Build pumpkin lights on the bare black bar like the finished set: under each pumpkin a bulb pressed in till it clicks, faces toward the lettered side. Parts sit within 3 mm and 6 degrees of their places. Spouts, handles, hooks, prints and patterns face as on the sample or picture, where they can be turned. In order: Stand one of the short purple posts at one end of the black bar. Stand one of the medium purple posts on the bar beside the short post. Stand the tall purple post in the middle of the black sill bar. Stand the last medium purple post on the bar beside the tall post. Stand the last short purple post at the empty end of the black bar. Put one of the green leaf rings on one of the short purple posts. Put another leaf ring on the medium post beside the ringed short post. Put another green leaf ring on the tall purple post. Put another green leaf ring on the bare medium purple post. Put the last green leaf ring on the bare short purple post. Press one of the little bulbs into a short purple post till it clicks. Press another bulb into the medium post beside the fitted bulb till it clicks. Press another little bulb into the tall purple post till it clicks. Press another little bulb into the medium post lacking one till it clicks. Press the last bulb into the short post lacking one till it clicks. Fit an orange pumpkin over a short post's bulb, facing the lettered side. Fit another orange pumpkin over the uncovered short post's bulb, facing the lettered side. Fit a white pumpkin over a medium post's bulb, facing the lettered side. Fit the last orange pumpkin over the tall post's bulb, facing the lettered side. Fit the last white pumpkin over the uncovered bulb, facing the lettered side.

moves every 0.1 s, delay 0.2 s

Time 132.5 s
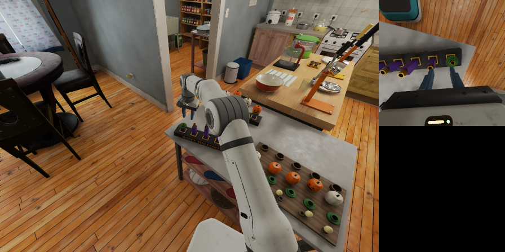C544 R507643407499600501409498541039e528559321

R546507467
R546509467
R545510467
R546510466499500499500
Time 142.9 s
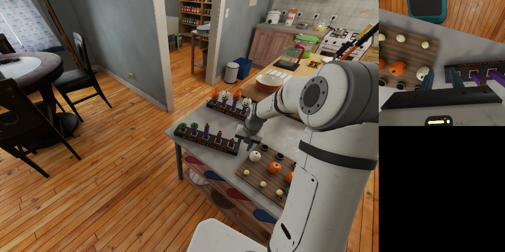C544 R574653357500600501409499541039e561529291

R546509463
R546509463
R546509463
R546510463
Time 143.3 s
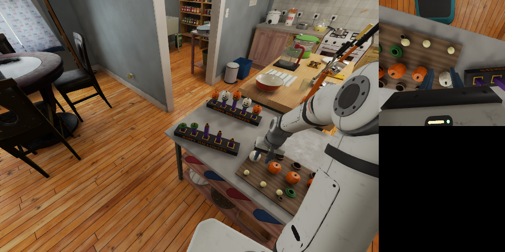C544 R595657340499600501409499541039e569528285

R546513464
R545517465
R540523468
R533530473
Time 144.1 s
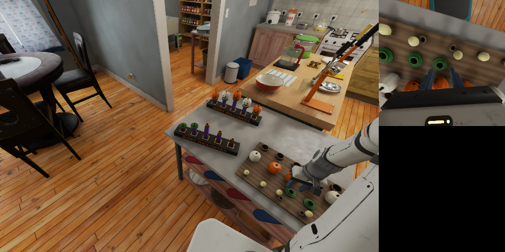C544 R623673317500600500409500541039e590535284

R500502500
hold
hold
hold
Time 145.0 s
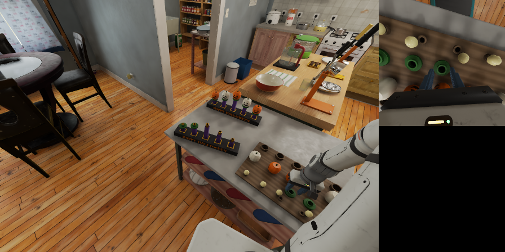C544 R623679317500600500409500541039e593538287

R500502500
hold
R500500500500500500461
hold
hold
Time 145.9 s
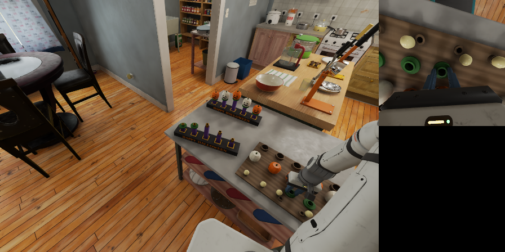C544 R623681317500600500409500541027e594539288

hold
R499491500
R497481502
R491467508
R483459515
R473458523
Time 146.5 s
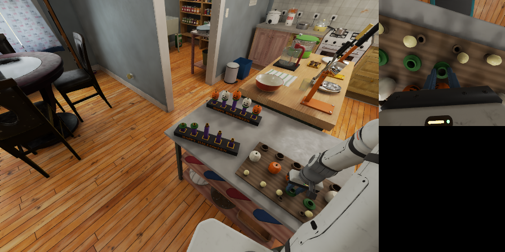C544 R621672319500600500409500541027e589535285

R466464529
R462471533
R460476535
R459480536
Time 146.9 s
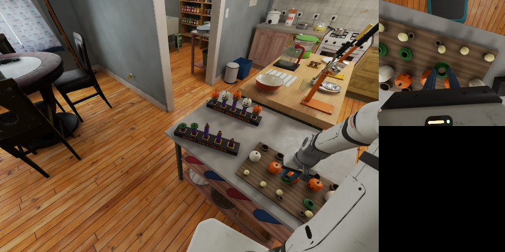C544 R609659329501600500409501541027e576528281

R457482537
R457484538
R457484538
R457484538
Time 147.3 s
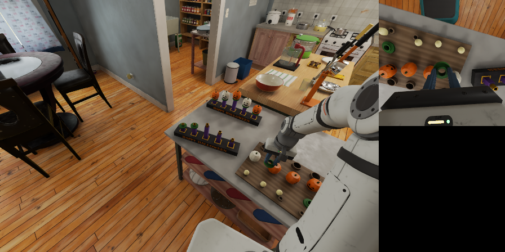C544 R592651345501600500409501541027e566527284

R457484538
R457485537
R458485537
R458484538
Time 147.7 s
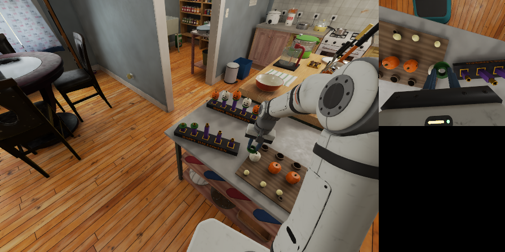C544 R575645360501600500409501541027e559528289

R457484538
R457484538
R457485537
R457486537
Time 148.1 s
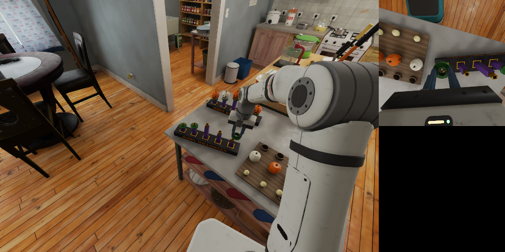C544 R557638376501600500409501541027e552532296

R457487538
R457492539
R458499538
R464512531
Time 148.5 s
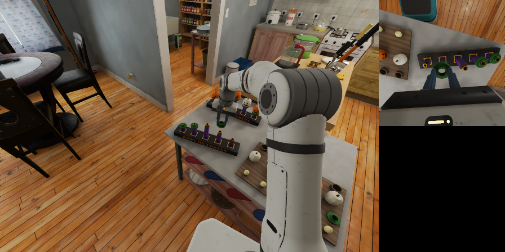C544 R540633392501600500409501541027e545539306

R473523523
R486524512
R496519504
R500509500
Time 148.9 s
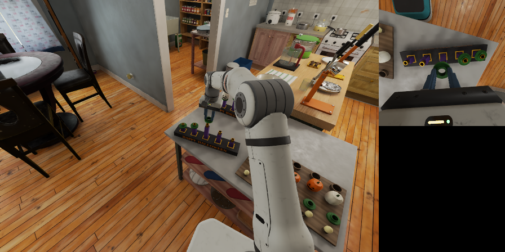C544 R528640402501600500409501541027e539549315

R500503499
hold
hold
hold
R501505500
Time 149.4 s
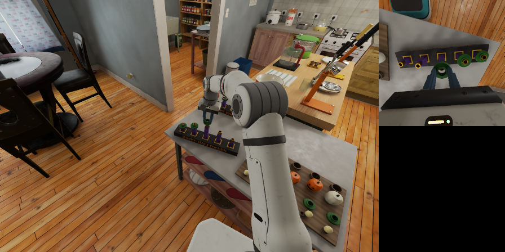C544 R528643402500600500409500541027e539550316

R501510500
R501514500
R500515500
R500514499
R500511500
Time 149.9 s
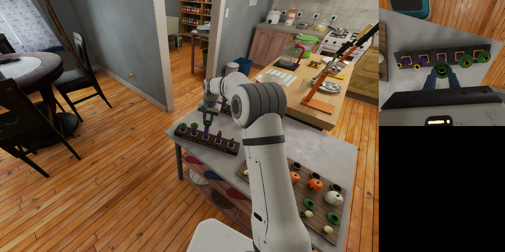C544 R529647402500600500409500541027e539552318

R500506500
hold
hold
R500501500500500500510
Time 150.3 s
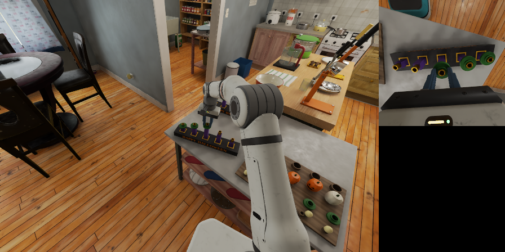C544 R529651402500600500409500541027e539553319

R500501500500500500508
hold
hold
R500496499
R500487499
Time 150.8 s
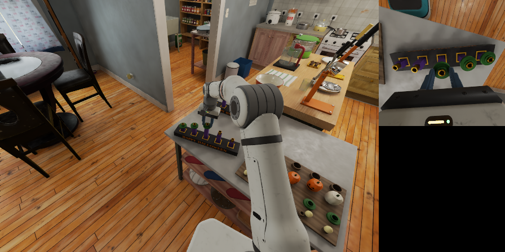C544 R529651402500600500409500541035e539553318

R506477495500500500504
R517470486
R529474474
R539486465
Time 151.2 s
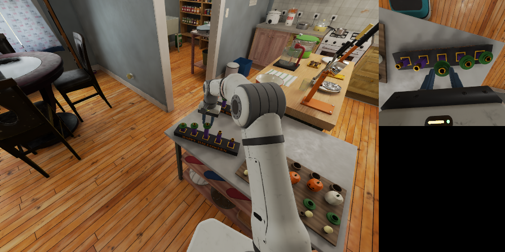C544 R531643400500600500409500541039e541548314

R543498462
R545505461
R545509461
R545511461
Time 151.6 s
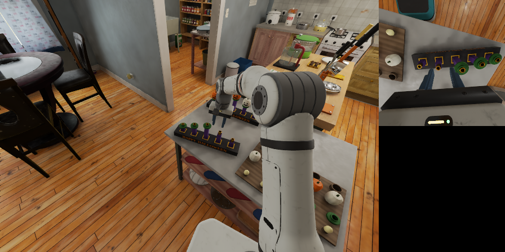C544 R546640387500600500409500541039e548537303

R545511461
R544511462
R544512461
R544512461
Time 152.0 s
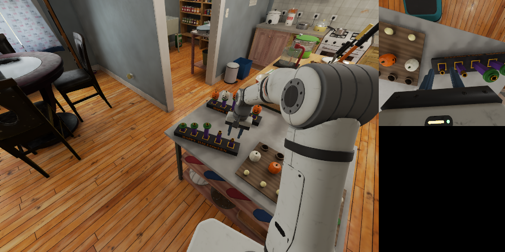C544 R566645369500600500409500541039e556531294

R544512462
R544511462
R544512462
R545512461
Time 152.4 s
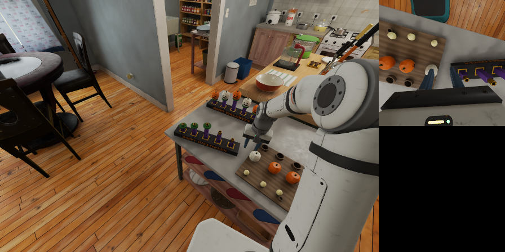C544 R584650353500600500409500541039e563528288

R545512461
R544511462
R544512462
R544512461
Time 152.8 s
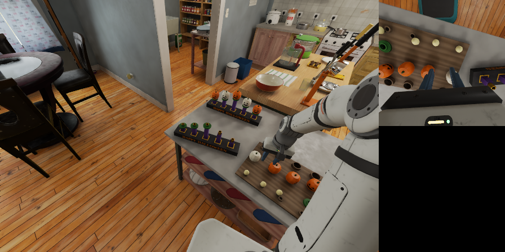C544 R600655339500600500409500541039e572527282

R544513461
R544513462
R544514463
R544517463
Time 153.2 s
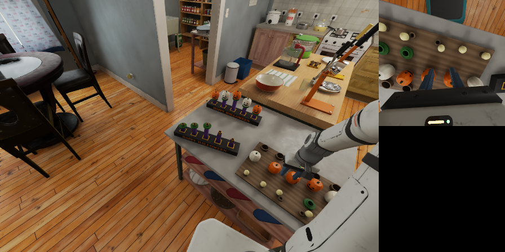C544 R617660323500600501409500541039e582528278

R540521465
R534527471
R524527480
R512523491
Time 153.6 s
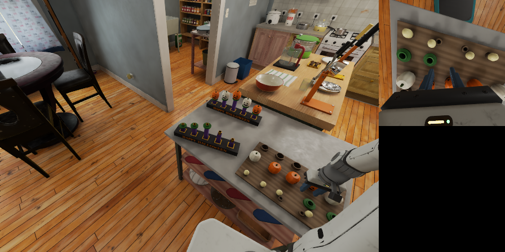C544 R634667308500600500409500541039e594533275

R503515498
hold
hold
hold
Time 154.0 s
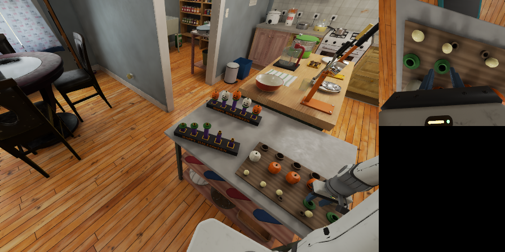C544 R638676304500600500409500541039e600537277

hold
R500506500
R500512500
R500514500
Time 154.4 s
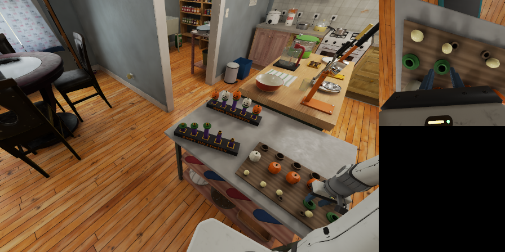C544 R638676304500600500409500541039e600537277

R500511500
R500506499
hold
R500500500
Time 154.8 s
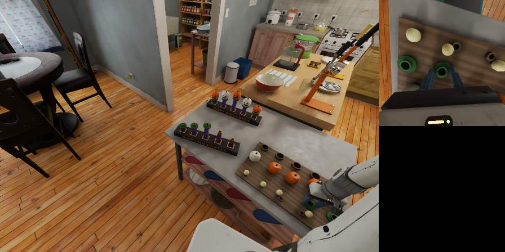C544 R638681304500600500409500541039e603540279

R500500500500500500461
hold
R500500500
hold
hold
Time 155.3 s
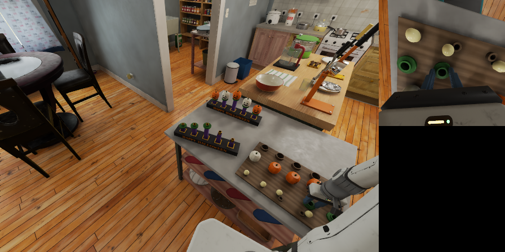C544 R638681304500600500409500541028e603540279

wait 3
R498492501
R494484505
R484476515
R474473525
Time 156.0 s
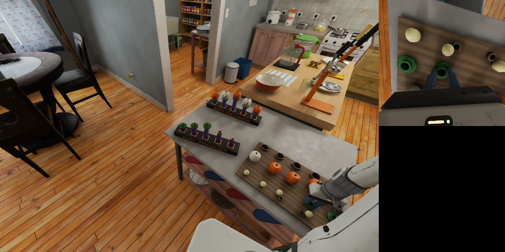C544 R637678305500600500409500541027e601538279

R466474533
R462477535
R461480537
R461482538
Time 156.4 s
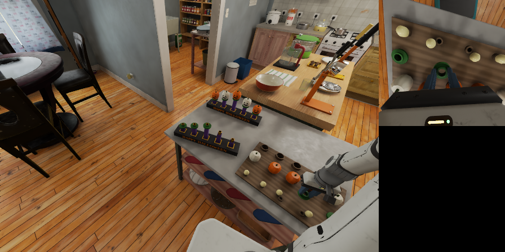C544 R627669315501600500409501541027e588532281

R460483538
R460483538
R460484538
R461484538
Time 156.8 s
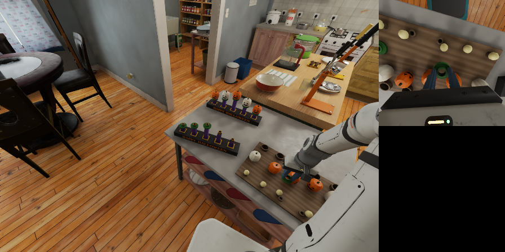C544 R609661332501600500409501541027e577529284

R461484538
R460483538
R460484538
R460484538
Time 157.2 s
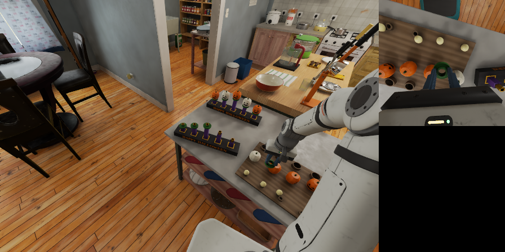C544 R595655346501600500409501541027e568529288

R461484537
R460483537
R460484538
R460484538
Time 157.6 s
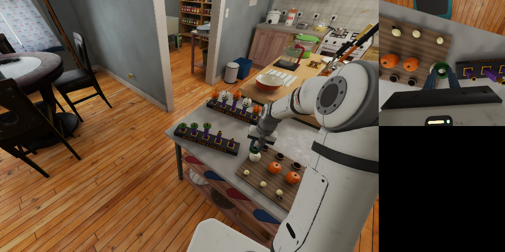C544 R577647364501600500409501541027e561531293

R461486538
R460488538
R459492539
R460499538
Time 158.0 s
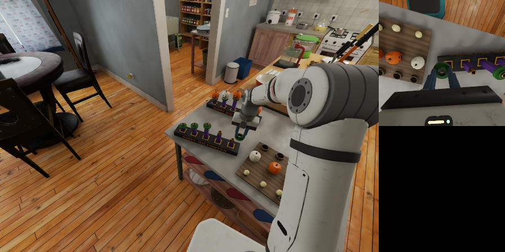C544 R561642380501600500409501541027e554535301

R468512531
R477523522
R488524511
R496518504501500501500
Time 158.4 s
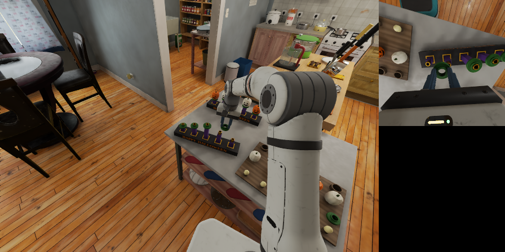C544 R549644392501600500409501541027e548543310

R500509500
R501503499
hold
hold
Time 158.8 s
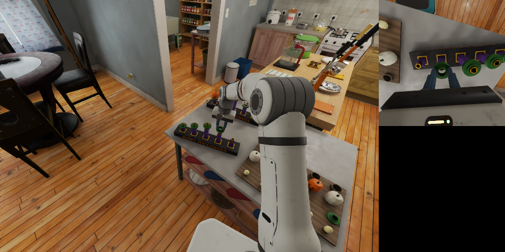C544 R546650394500600500409499541027e547545313

hold
R501504500
R500510500
R500515500
R500515500
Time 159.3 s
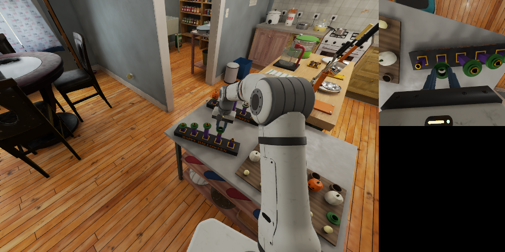C544 R546653394500600500409500541027e548546313

R500513500
R500511499
R500507499
hold
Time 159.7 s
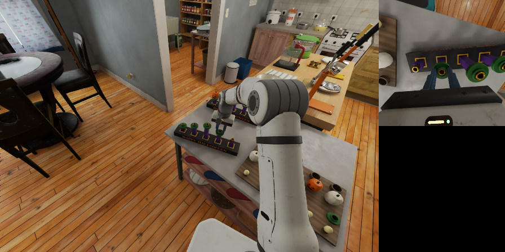C544 R547658394500600500409500541027e548548315

hold
R500501500499500500510
R500501500499500500508
R500501500500500500500
hold
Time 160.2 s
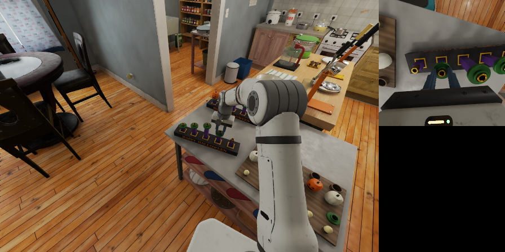C544 R547658394500600500409500541034e548549316

R500497500
R500489500
R506482495500500500504
R515479486
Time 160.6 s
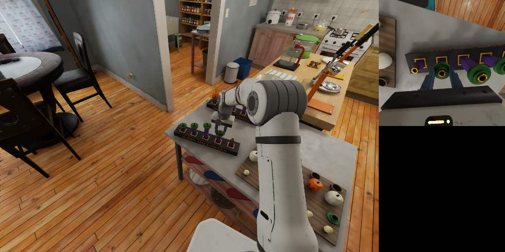C544 R547658394500600500409500541035e548548315

R526483475
R535490467
R540497462
R541502462
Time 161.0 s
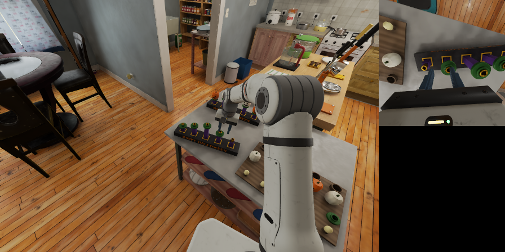C544 R556650385500600500409500541039e552540307

R541504462
R541506462
R541506461
R541506461
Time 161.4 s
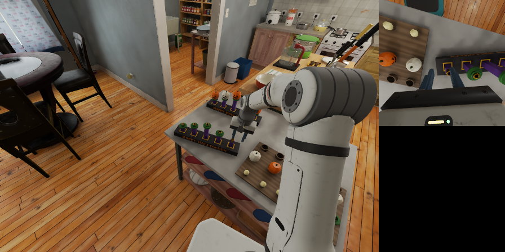C544 R570651371500600500409499541039e560534298

R541506462
R541506462
R541507462
R541506462
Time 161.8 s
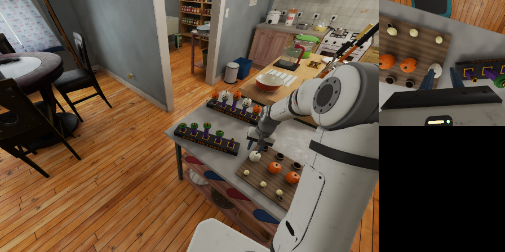C544 R589654353499600500409499541039e567530291

R541506462
R541506461
R541507462
R541507462
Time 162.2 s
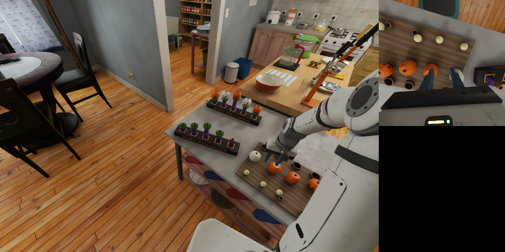C544 R606657337499600500409499541039e574529284

R541507462
R541506462
R541506462
R541506462
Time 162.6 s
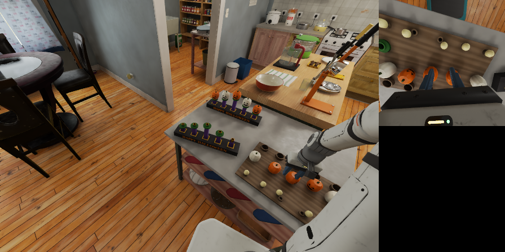C544 R620660323499600500409499541039e583529278

R541507462
R541508462
R541510462
R540512463
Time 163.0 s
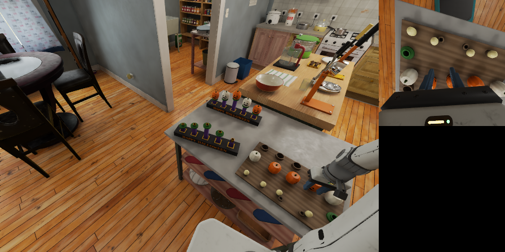C544 R639663305499600500409499541039e593531272

R536517466
R530523472
R520525481
R510520492
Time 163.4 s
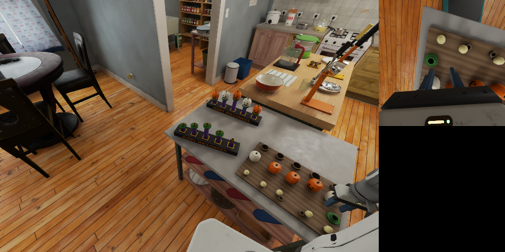C544 R652668293499600500409499541039e604536268

R502513498
hold
hold
hold
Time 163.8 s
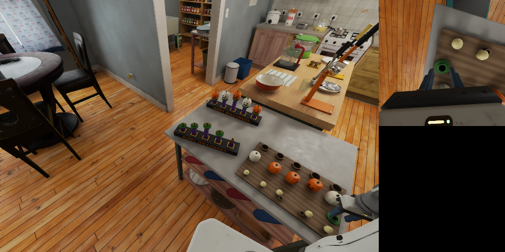C544 R656676289500600500409500541039e609540268

R499506501
R499511500
R500514500
R500511500
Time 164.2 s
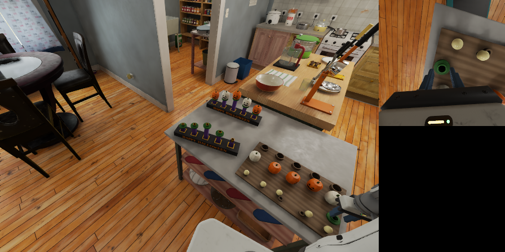C544 R656678289500600500409500541039e610541269

R500507500
hold
hold
R500500500500500500461
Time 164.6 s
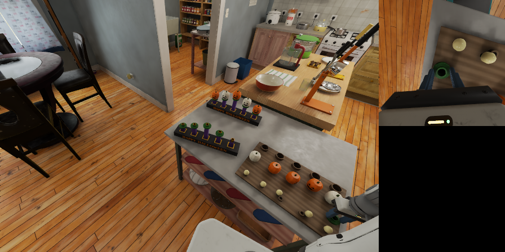C544 R656681289500600500409500541039e612543270

R500500500
hold
hold
hold
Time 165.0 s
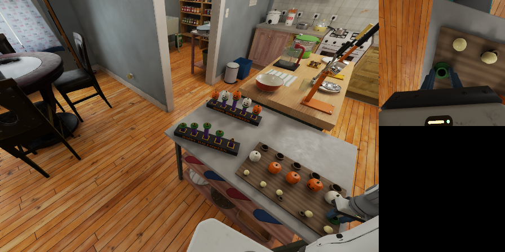C544 R656681289500600500409500541028e612543270

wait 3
R498492502
R494484506
R484477516
R473475527
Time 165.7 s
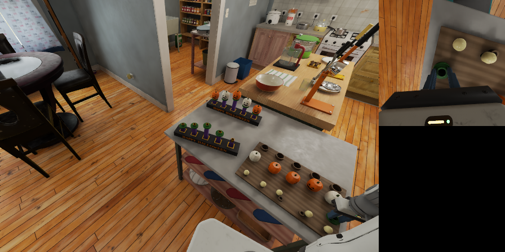C544 R655679290500600500409500541027e609541270

R465476536
R462480539
R461484539
R461485540
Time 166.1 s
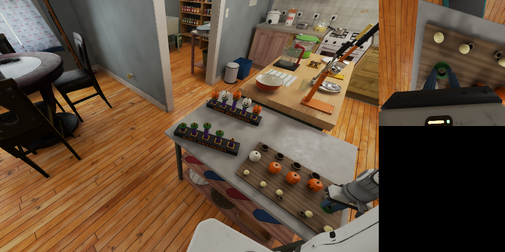C544 R644670301500600500409501541027e598534274

R460486540
R461486540
R461487541
R461487541
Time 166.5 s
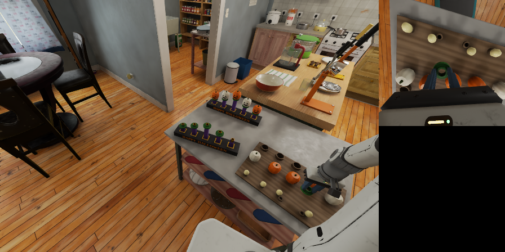C544 R628664318500600499409501541027e586531280

R460487541
R461487540
R461487541
R461487541
